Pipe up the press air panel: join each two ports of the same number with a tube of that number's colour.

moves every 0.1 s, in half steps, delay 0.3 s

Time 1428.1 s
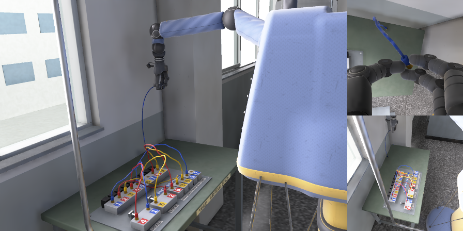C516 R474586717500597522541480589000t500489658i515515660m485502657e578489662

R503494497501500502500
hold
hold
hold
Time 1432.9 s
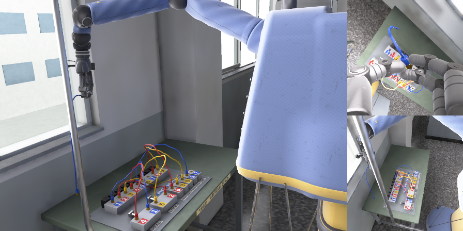C516 R399572578495600500488500599000t500489659i515515660m485502657e510466605

R488536468
R494520481
hold
hold
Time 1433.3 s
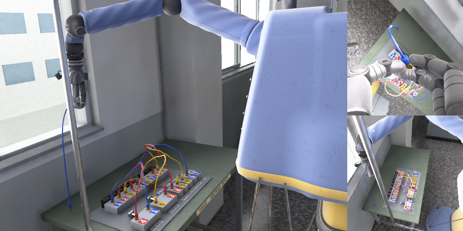C516 R394581569496600497484502599000t500489659i515515660m485502657e504472601

hold
R501498496
hold
hold
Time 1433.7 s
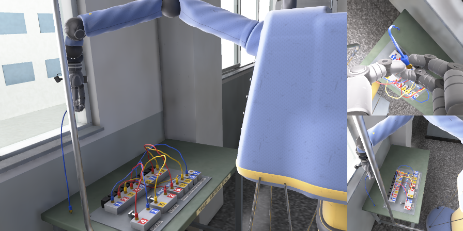C516 R394582569495600497484502599000t500489659i515515660m485502657e504473601

R501500497
hold
hold
hold
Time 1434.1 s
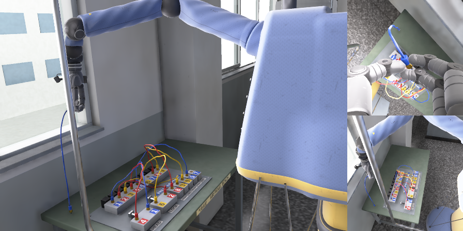C516 R394582569495600497484502599000t500489659i515515660m485502657e504473601

hold
hold
R512524517499506503500
R523556541497514503500i500491494m500501500
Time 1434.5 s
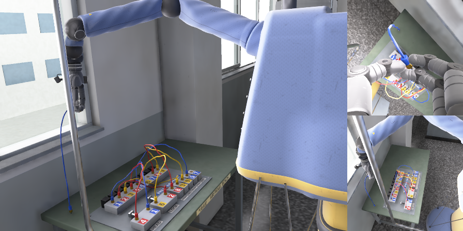C516 R394582569495600497484503599000t500489659i515515660m485502657e504473601

R534580563497520503500
R537590572495522506500t500502499i500491495e533558580
R540596574496524508500
R539596572497526509500t500503499
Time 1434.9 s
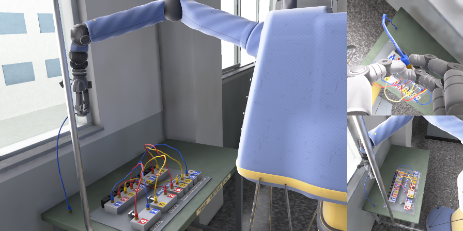C516 R398593577493600496493504600000t500489659i515515660m485502658e508480612

R538598568499526509500t500504498i500491494m500499500
R536600568498528507500t500506497i500490494m500498499
R533602567498530507500
R532604568499530509500t500505498
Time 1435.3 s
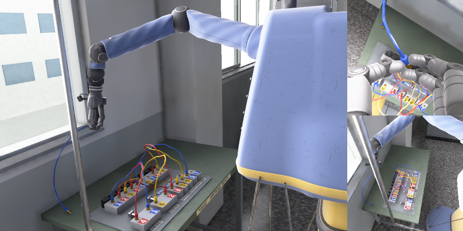C516 R406616594486599495512507599000t500488659i515515660m485503658e517494630

R528604564499532511500t500506497i500489493
R527606561499534511500t500507497i500488493m500498499e533578540
R529610560501534510500t500508496i500487492m500497498
R529606552501536510500
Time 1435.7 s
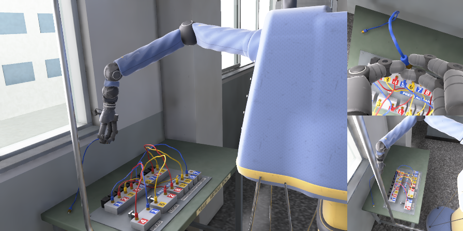C516 R412639610480598497534510593000t500489659i515515660m485502657e526510642

R536602529499542511500t500508496m500497498
R542590500499546509500
R547572471496544508500
R548552452496540508500
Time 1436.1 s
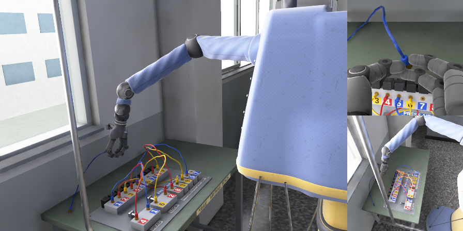C516 R418664621473596503559514580000t500489659i515515660m485501657e533527648

R540536452497532505500e504538501
R528524462497524503500e499526496
R514512479
Rt500505498i500489493m500499500
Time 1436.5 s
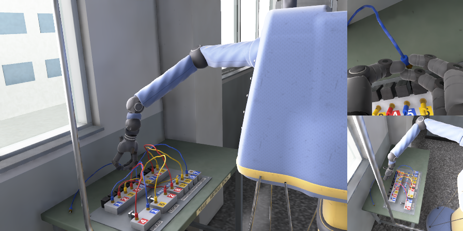C516 R428677614470595509579519558000t500489659i515515660m485501657e537538651

R501500497500500500500t500502499i500491495m500501501
hold
Rt500503499
hold
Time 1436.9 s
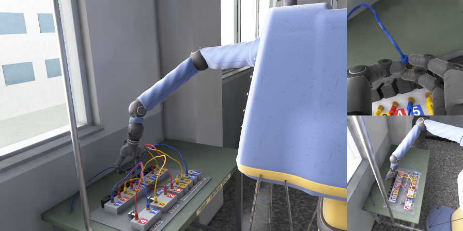C516 R430679611470595510582521553000t500489659i515515660m485502657e537540650

R505498496
R514510491
R523518487
R521514487
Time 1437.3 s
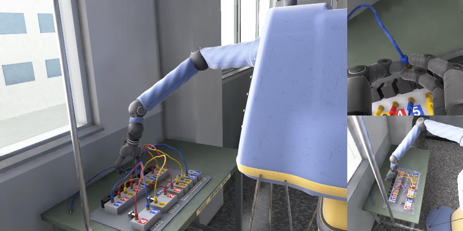C516 R430679611470595510582521553000t500488659i515515660m485502658e537540651

R512506492
R508500493502502499500
R506498494
R506496494
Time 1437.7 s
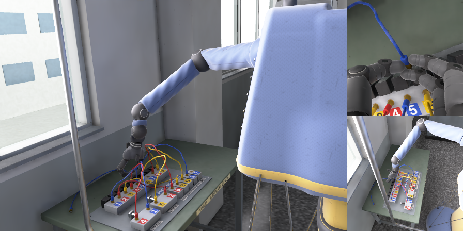C516 R434683609470595509582521553000t500488659i515515660m485502658e539542651

R508496493
R508496493
R510496493t500504498
R512494492t500506497m500499499
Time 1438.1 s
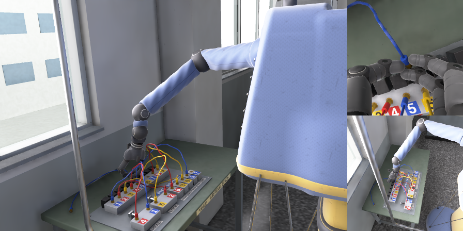C516 R435683609470595510583520553000t500488659i515515660m485502658e539542651

R510490493t500505497m500499500
R510492493t500506496i500491495
R508494493t500506496i500492495m500501500
R506494494i500492496
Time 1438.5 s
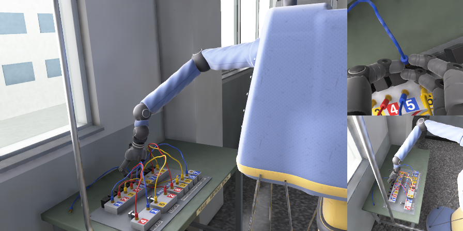C516 R437682608470595510583520553000t500487660i515515660m485502658e540541652

Rt500507495i500494498
hold
Rm500499500
hold
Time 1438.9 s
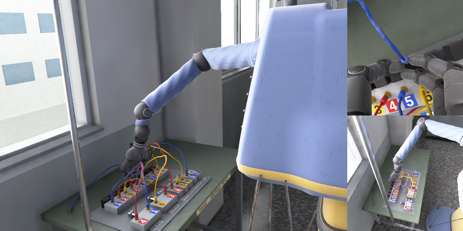C516 R438681607470595510583520553000t500487660i515515660m485503658e540541652

hold
hold
hold
R501496497
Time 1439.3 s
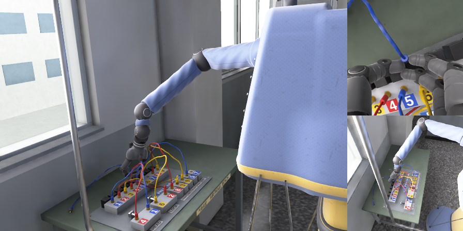C516 R438681607471595510583520553000t500488660i515515661m485502658e540541652

R501494497
hold
hold
hold
R499494498
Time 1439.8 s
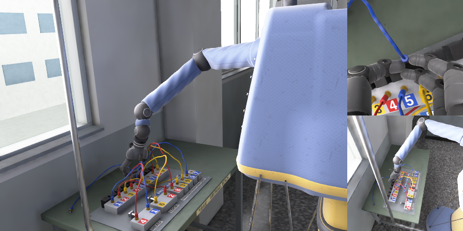C516 R438681607471595510583520553000t500488660i515515661m485502658e540541652

R498490501
R494486502
R491486505500498500500
R489490512495492491500t500504498i500497499m500499500
R487494519492484480500t500505497i500497499m500498499
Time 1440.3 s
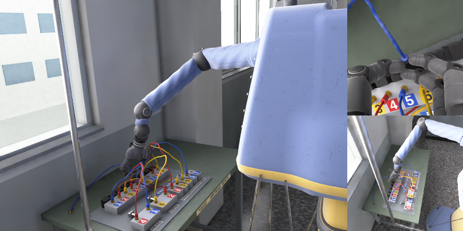C516 R438680608471595510583520553000t500489659i515514660m485502658e540540652

R484494528489478472500t500506497i500497499m500496499
R486494523492480475500t500507496i500496499m500495498
R494494508t500508495i500496498m500494497
Rt500509495i500496498m500493497
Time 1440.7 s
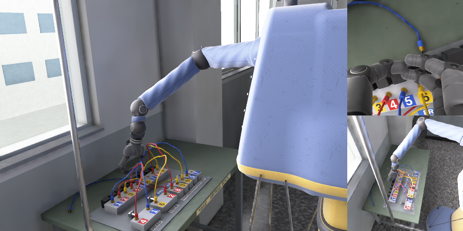C516 R435679611480598504579514559000t500492657i515508658m485503658e535538650

R504496499500500500500t500506497i500498500m500497499
Rt500501499i500501501m500501500
Rt500498500i500503502m500503501
Rm500503501
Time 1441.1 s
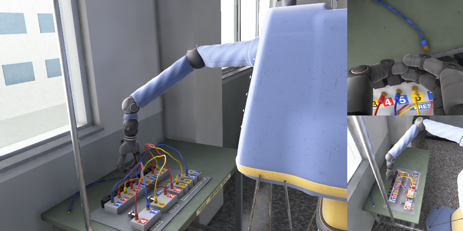C516 R434679614488599500576509564000t500494657i515506657m485503658e533537648

Rm500502501
R501496497t500501500
Rt500504498i500497499m500497499
R503498503498500494500i500498499m500498499
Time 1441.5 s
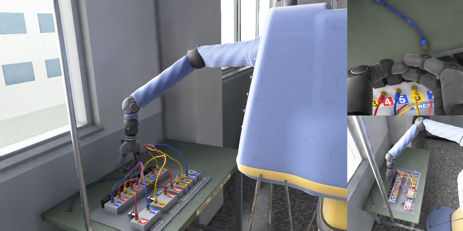C516 R434679614488599500576509564000t500492658i515508659m485506659e533537648

R505504515495502485500t500496499i500503500m500504500
R506508525490504474500t500488502i500510501m500512501
R507512537486508462500t500485502i500512501m500514501
R506514540484508461500t500489501m500511501
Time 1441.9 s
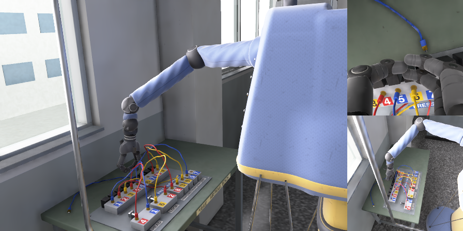C516 R435679615493600498577506563000t500493657i515508659m485506659e531537646

R506514532485506465500
R508514527487504466500e404534400
R506512519489502472500e401540384
R500510508491502478500i500501500e413560381
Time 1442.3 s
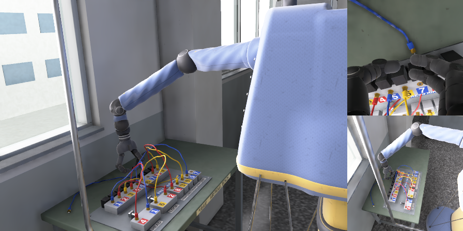C516 R437683624520597486580492559019t500478659i515519660m485520660e516543634

R500510500493500483500e425568379
R500510494e451554415
R499496496501498497500e476526457
Re488520476
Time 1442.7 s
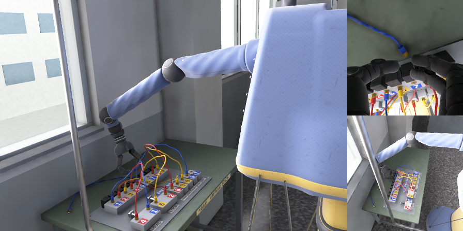C516 R438687626536590477579483559020t500478658i515520660m485520660e499552612

hold
R508498498
R511516495502494499500
R510526493502490499500
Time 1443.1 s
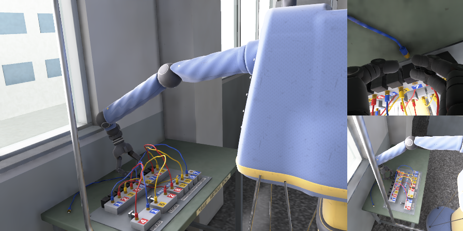C516 R437687626537590477578482559020t500478658i515521660m485520660e497553609

R508528493500490500500
R507524496500492500500
R508520498
R505512496
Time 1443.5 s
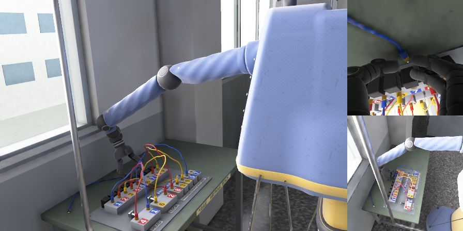C516 R438692626539590480575482564020t500478658i515521660m485520660e496557606

hold
R505502494
Rt500500501i500500501
hold
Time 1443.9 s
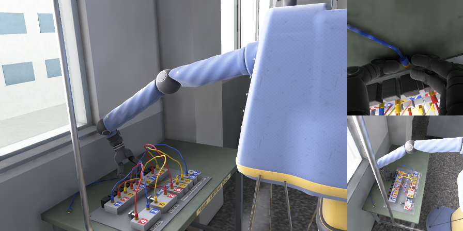C516 R438695626539590480574482565020t500478658i515521660m485520660e495560603

Rt500504501i500496501m500495500
hold
Rt500504501i500495500m500495500
Rt500503500i500495500m500495500
Rt500503500m500495500
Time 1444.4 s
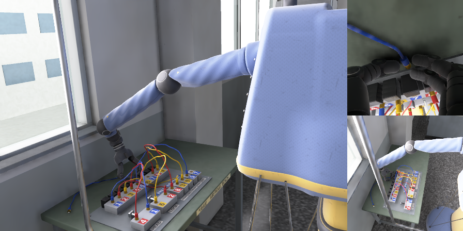C516 R438695626539590481574482565016t500481658i515520660m485518660e495560603

Rt500503500i500496501m500495500
Rt500503500i500496501m500495500
Rt500498500i500496501m500495500
R506502494i500496501
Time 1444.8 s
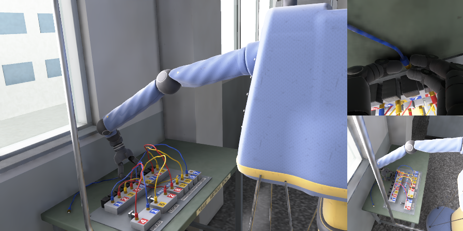C516 R438695626539590481574481565008t500485659i515517659m485513660e495560603

Ri500496501m500497500
Ri500496501
Ri500496501
Rt500501500i500501501
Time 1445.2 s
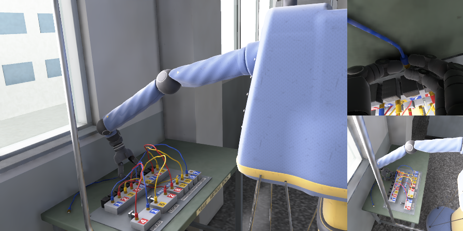C516 R438695626539590481574481565005t500484659i515514659m485508660e495560603

Rt500510495i500494498m500493496
Rt500518488i500488493m500486491
Rt500521485i500483490m500483488
Rt500519487i500482490m500489493
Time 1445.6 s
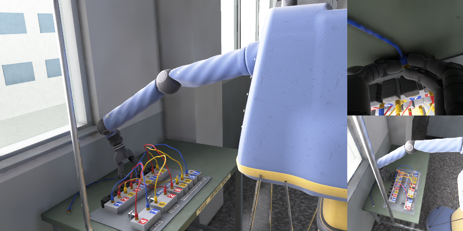C516 R438695626539590481574481565004t500484659i515513659m485507660e495560603

Rt500518488i500480490m500490494
hold
hold
Rt500517489
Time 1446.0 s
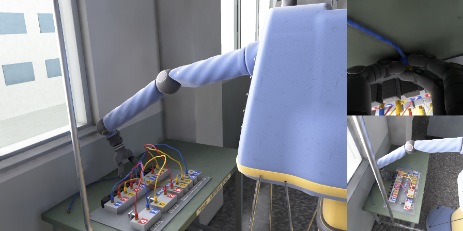C516 R438695626539590481574482565000t500489656i515514658m485499655e495560603

Rt500508495i500490496m500496497
Rt500499500i500499500m500501500
Rt500498500i500501500m500502500
Rt500497500i500503500m500503500
Rt500497500i500504501m500504500
Rt500491501i500510502m500515502
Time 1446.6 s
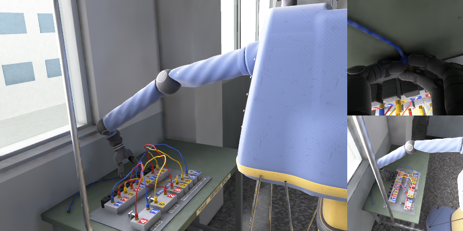C516 R438695626539590481574482565000t500487657i515514658m485499656e495560603

Rt500490501i500513503m500517503
Rt500490502i500513503m500515503
Rt500492502i500510502
Rt500494503i500506502m500504502
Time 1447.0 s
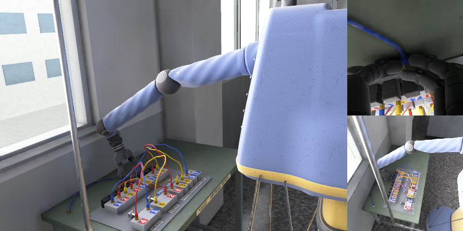C516 R438695626539590481574482565009t500482657i515519658m485508657e495560603

Rt500495503m500502501
R506500494t500500503i500497501
Rt500502502i500495500
Ri500494499
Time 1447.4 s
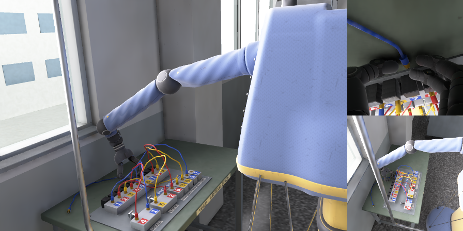C516 R438695626539590481574482565026t500476657i515530660m485519660e495560603

Ri500494499
R507500496i500495500
R503496497t500500499i500498499m500498499
R501496497t500505498i500496498m500495498
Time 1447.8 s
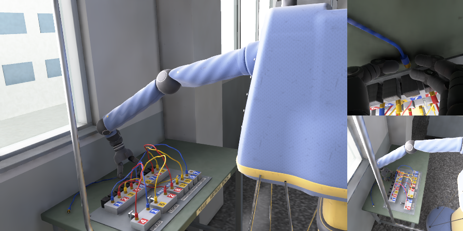C516 R438695626539590480574482565022t500478658i515525660m485520660e495560603

R503498497t500510495i500493496m500492496
R507500496t500508497i500494498
R507498496t500495503i500501502m500505502
hold
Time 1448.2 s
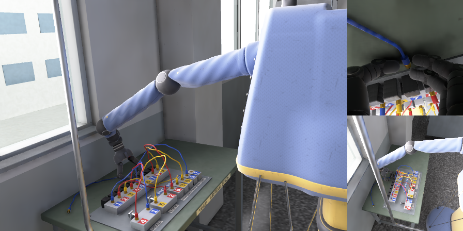C516 R437695626539590480574482565016t500481657i515521659m485517659e494561602

Ri500504503
Ri500504502
R507498496t500497501i500503502
R507496496
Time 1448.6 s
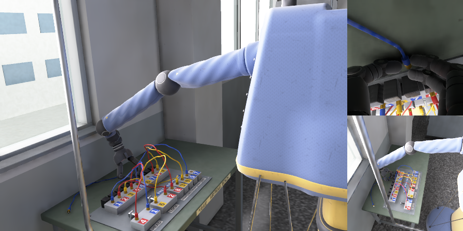C516 R437695626539590480574482565016t500480658i515519659m485519659e494561601

R507498496i500502502
R507502496t500498501
Rt500499501
hold
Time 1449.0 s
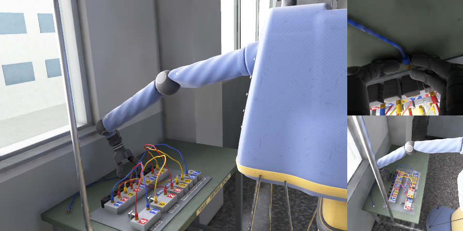C516 R437695626539590480574482565020t500478658i515521660m485520660e494561602

hold
Rt500504501i500496501m500495500
Ri500495500
Rt500504500
Rt500504500i500495500m500495500
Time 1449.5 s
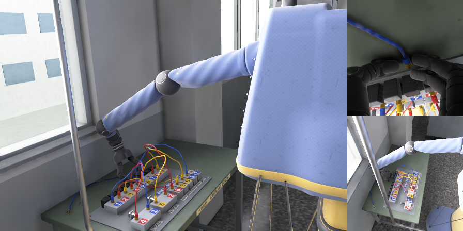C516 R437695626539590481574482565020t500478658i515521660m485520660e494561602

Ri500495500m500495500
R506502494t500503500m500495500
Rt500504500i500496501m500495500
Rt500504500i500496501m500495500
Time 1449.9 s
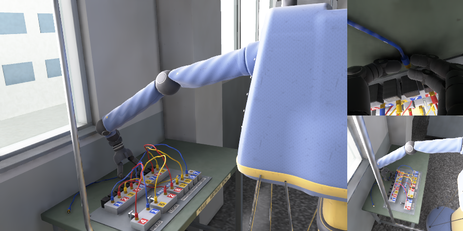C516 R437695626539590481574481565010t500483659i515518660m485514660e494561602

Rt500504500i500496501
Rt500500499i500500501m500500499
Rt500508494i500493497m500495497
Rt500516488i500486492m500489493
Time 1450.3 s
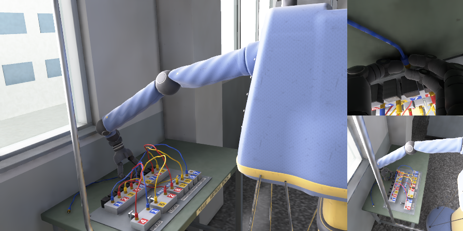C516 R437695626539590481574481565003t500487659i515515660m485509660e494561602

Rt500520485i500481490m500484490
Ri500480489m500490494
Rt500519487i500479489m500490494
Rm500490494
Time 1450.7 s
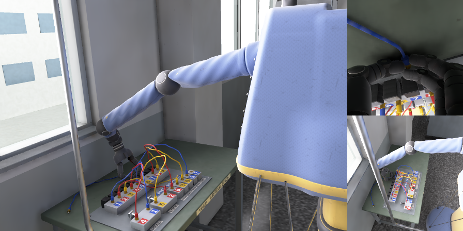C516 R437695626539590481574481565000t500490657i515516659m485502656e494561602

hold
Ri500478489
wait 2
R511498495501500502500t500515490i500481491m500492495
R511488495502500506500t500513492i500483493m500494497e520488536
